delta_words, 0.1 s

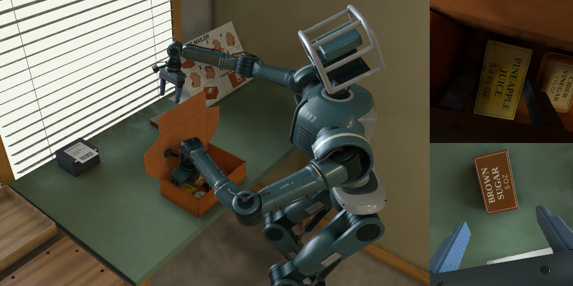R -194 1053 1753, -15 98 -15, -73 -1 68, 82. L -112 1139 1264, -17 98 14, 63 0 78, 57. Base. Camera 1165, 0 60 80, 100 0 0

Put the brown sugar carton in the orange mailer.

R left 15 down 35 near 18 tipaway 0 L right 2 up 59 near 6 ccw 1 tipleft 1 B500500500
